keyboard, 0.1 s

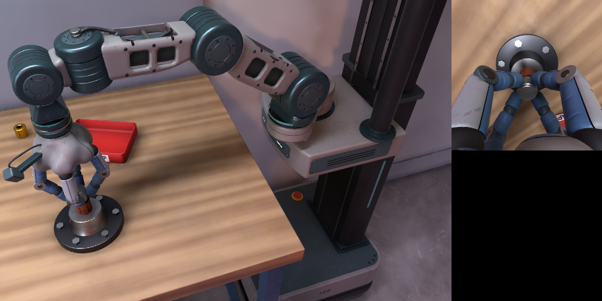R -282 598 524, 0 100 0, -28 0 96, 24, tips 0 -21 157, 22 0 157, 0 22 157, -21 0 157. Base. Camera 704, 0 68 73, 100 0 0

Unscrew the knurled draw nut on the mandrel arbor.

> q12 x16
